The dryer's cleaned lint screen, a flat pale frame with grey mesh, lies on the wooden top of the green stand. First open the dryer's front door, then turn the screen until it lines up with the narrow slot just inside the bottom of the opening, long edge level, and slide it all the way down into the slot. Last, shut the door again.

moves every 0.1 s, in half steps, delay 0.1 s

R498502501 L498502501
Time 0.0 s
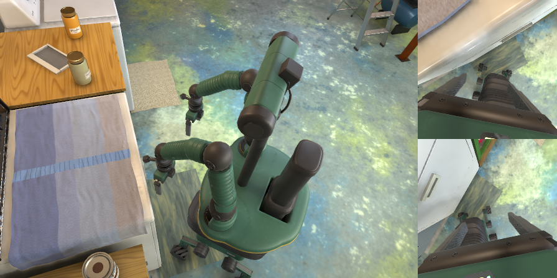C554 R511806495500600500543500591110e562688466 L481806410500600500543500590110e527687376

E499490
E498465
E496437
E495421
E495427
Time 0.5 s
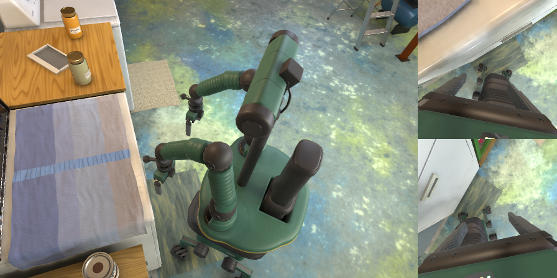C554 R511806495500600500543500590110e563688466 L481806410500600500543500590110e527687375

E497452
hold
hold
hold
hold
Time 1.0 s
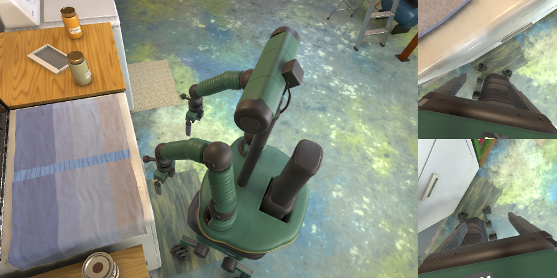C554 R511806495500600500543500590110e563688466 L481806410500600500543500590110e527687375

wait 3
B500497502
B499491505
B499484508
B499479511
B498473515
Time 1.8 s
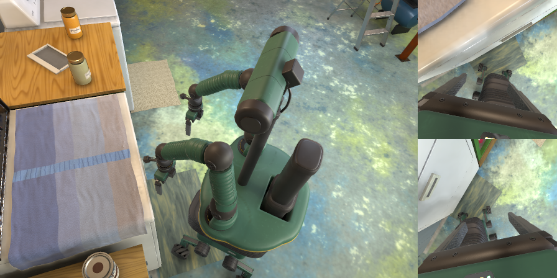C554 R511806496500600500542500591110e564688469 L482807410500600500542500591110e529687378

B497468518
B497462521
B498458523
B498453526
B498448529
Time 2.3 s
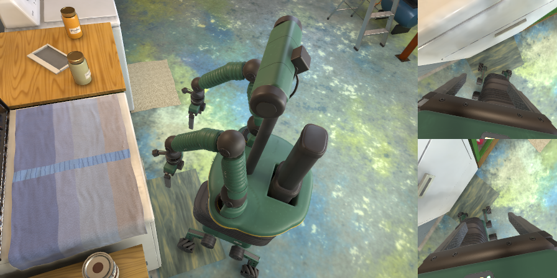C554 R514806509500600500535500594110e568688485 L491806421500600500535500594110e540687391

B497444531
B497441533
B497438534
B497434536
B496431538
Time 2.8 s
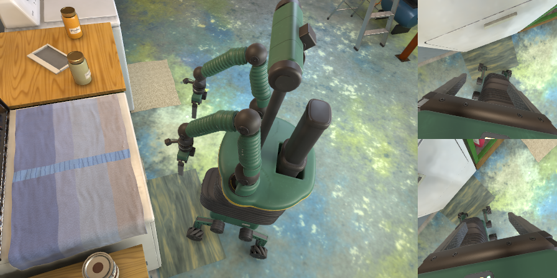C554 R516806529500600500523500597110e572688511 L503806439500600500523500597110e556687414

R498500500 B496430539
B497429539
B497427540
B497426541
B497427540
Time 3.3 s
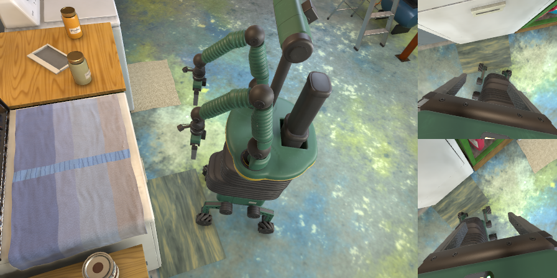C554 R515806551500600500510500599110e573688544 L515806461500600500510500599110e571687446

B497428540
B497428540
B497430539
B496432537
B497435536
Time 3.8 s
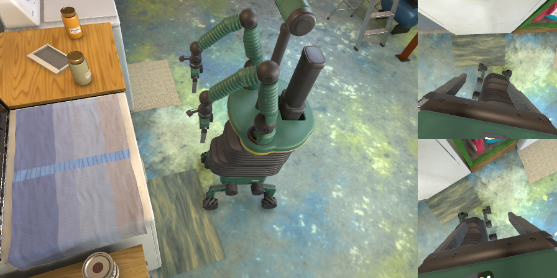C554 R509806579500600500493500600110e569688578 L524806489500600500493500600110e582687481

B497437535
B497440533
B497443531
B497448529
B497453527
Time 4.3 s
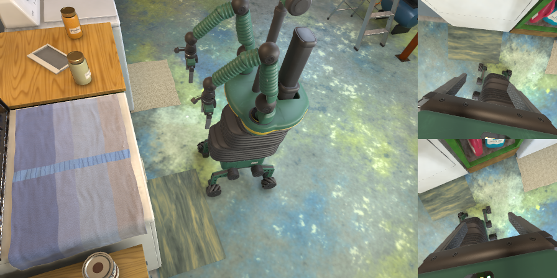C554 R502806597500600500481500598110e561688606 L528807510500600500482500598110e587687512

B497457524
B498462521
B498468518
B498473514
B498479511
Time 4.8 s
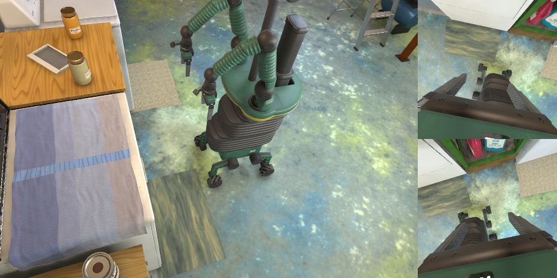C554 R495806612500600500472500596110e554688624 L529807528500600500472500596110e588686532

B499485509
B500490506
hold
hold
hold
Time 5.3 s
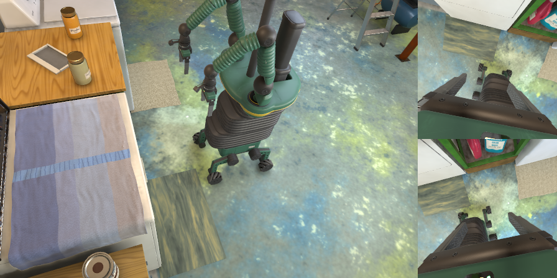C554 R493806616500600500469500595110e551688630 L529807533500600500469500595110e587686539

hold
hold
hold
R502500501 L502500501
R503506499e498510499 L503508499e498510499
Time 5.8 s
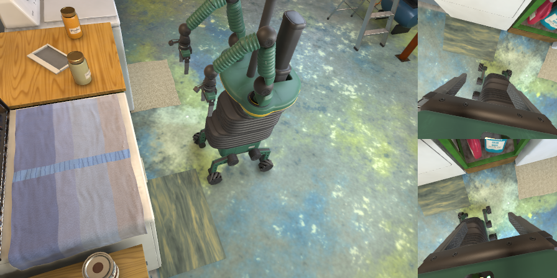C554 R493806616500600500469500595110e551688630 L529807533500600500469500595110e587686539

R503518499e500522500 L503518499e500522500
R502528501e500534500 L502528501e500534500
R502536501e500540500 L502536501e500540500
R500546500e496544499 L502546501e494544500
R502552501e492546499 L502552501e490546498
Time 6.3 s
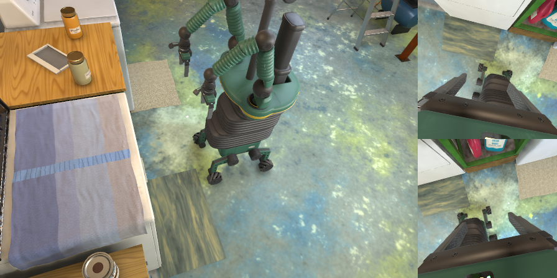C554 R493813616500600500469500595110e551694630 L529813533500600500469500595110e587693539

R502546501e496544499 L500546500e494544498
R503538499e500542500 L501540498e500542500
R503536499e500542500 L503538499e500542500
R502540501e498542499 L502540501e498542499
R502538501e500542500 L502538501e500542500
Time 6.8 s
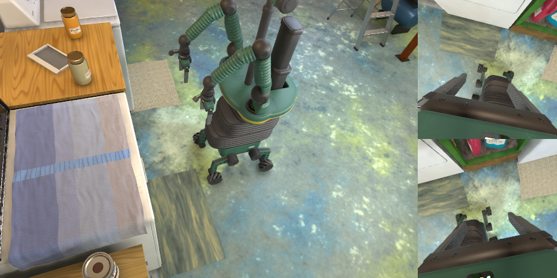C554 R493825616500600500469500595110e550706630 L529826532500600500469500595110e586704539

R500538500e500542500 L501538498e500542500
R502540501e498542499 L503540499e498542499
R503540499e498542499 L502540501e498542499
R503540499e500542500 L502540501e500542500
R500538500e500544500 L502540501e500542500
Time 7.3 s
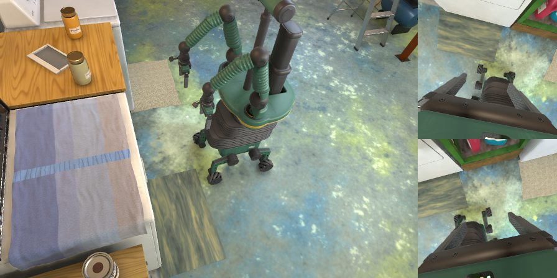C554 R493837616500600500469500595110e550717629 L529837532500600500469500595110e586715539

R502538501e500542500 L502538501e500542500
R502538501e500542500 L500538500e500542500
R502540501e500542500 L501540498e500542500
R500540500e500544500 L503540499e500542500
R500538500e500542500 L502538501e500542500
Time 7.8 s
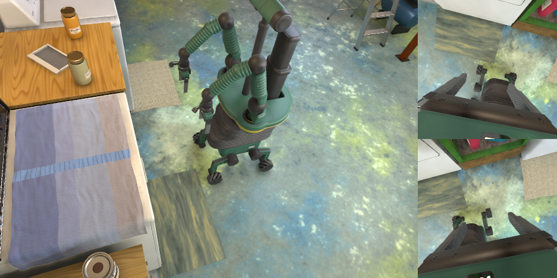C554 R493847616500600500469500595110e550728629 L529847532500600500469500595110e586727539

R502538501e500542500 L502538501e500542500
R502536501e502542501 L502536501e502542501
R503530499e506540502 L502530501e506542500
R503518499e506532502 L500518500e506532500
R502508501e504516501 L500508500e502516501
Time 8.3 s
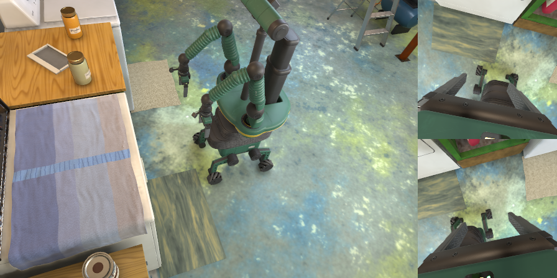C554 R493858616500600500469500595110e551739630 L529859533500600500469500595110e587738539

R500500500
hold
hold
hold
L498498495501498503460
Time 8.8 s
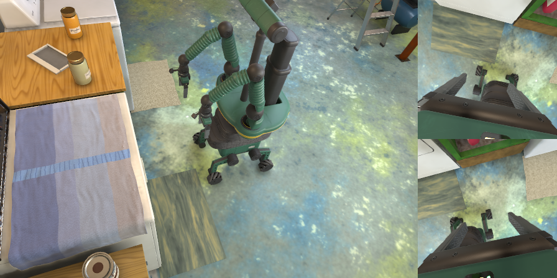C554 R493860616500600500469500595110e551741630 L529860533500600500469500595110e587740539

L492498488503494508460
L482498480508490514460
L473498470510484519460
L466498461512480524467
L461498457513478528500
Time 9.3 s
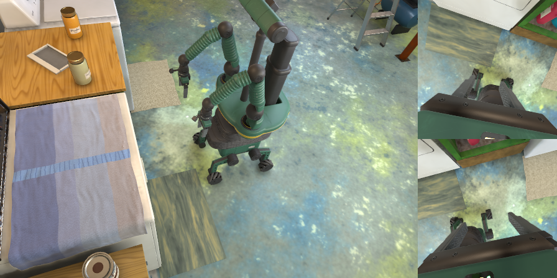C554 R493860616500600500469500595110e551741630 L525860529491600504463493592058e588740538

L458496454515478529500
L458496454515478529500
L456496453514476531500
L458494452514476531500
R502498501 L458492452514476531500
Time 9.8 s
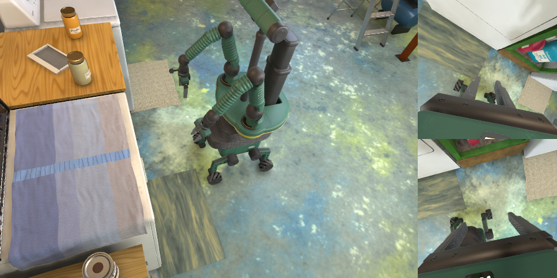C554 R493860616500600500469500595110e551741630 L514860517464593513449470581040e587741533

L458494454515478529500
L456494453515478529500
L457492451514478531500
L457490451514476531500
L458490452514476531500
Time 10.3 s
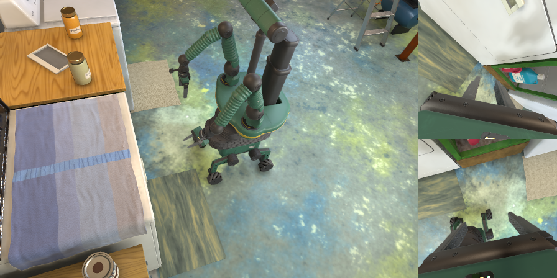C554 R493860616500600500469500595110e551741630 L503859504439578514445446564040e582744523

L458490454514478531500
L457490451514478531500
L457490451516476532500
L458490452516476532500
L461488451514476531500
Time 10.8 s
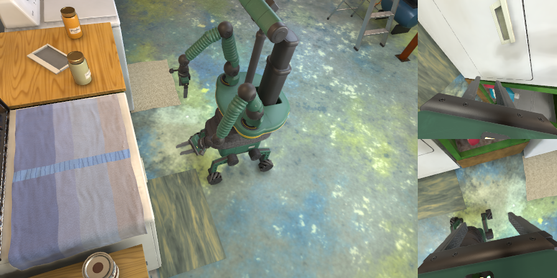C554 R493860616500600500469500595110e552741630 L491858490419558507451425544040e575750511

L459488450514476531500
L461490451514478531500
L461490451514478531500
L460488453514476531500
L460488453516476532500
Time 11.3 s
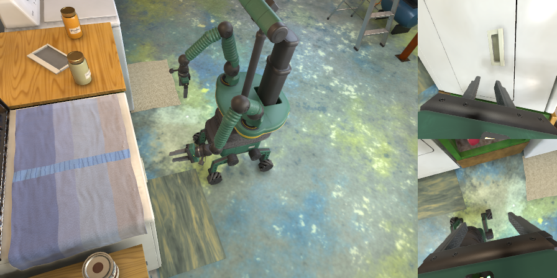C554 R493860616500600500469500595110e552741630 L481856476406534494466409524040e568761500

L463488451516478532500
L463490451514478531500
L462490453515478529500
L459490456513480527500
L453490461511484521500
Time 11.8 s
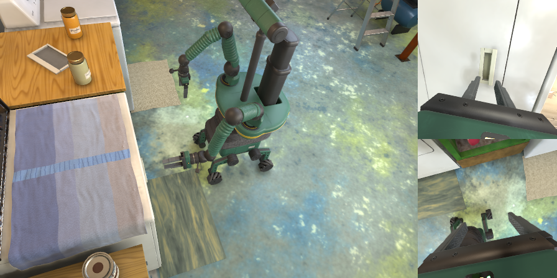C554 R493860616500600500469500595110e552741630 L471855462403510477488401506040e561774491

L448492467507488516500
L448492478505494510500
L452494486
L462492494
L475494499
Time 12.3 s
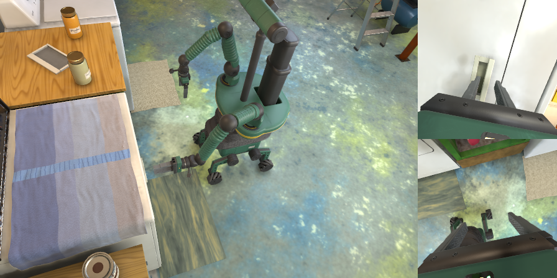C554 R493860616500600500469500595110e552741630 L459854452405500468500400500040e556784489

hold
L497496503
hold
hold
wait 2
L501494503
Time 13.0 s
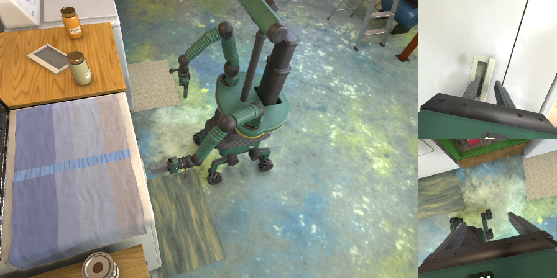C554 R493860616500600500469500595110e552741630 L455854452405500468500400500040e555785489

L503492503
hold
hold
hold
L497496501
L496496500
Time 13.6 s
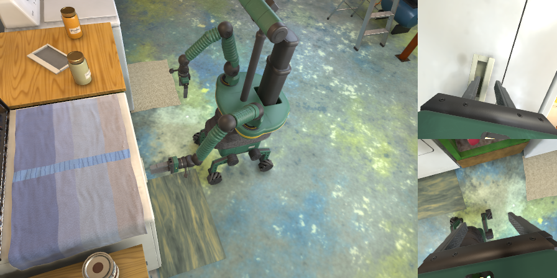C554 R493860616500600500469500595110e552741630 L455853452405500468500400500040e555785489

L494496500
L492496499
L492496499
L492496499
L490496498
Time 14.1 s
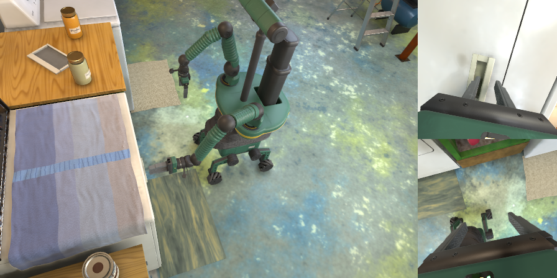C554 R493860616500600500469500595110e552741630 L453853452405500469500400500040e554785489

L490496498
L492496499
L492496499
L490496498
L490496498
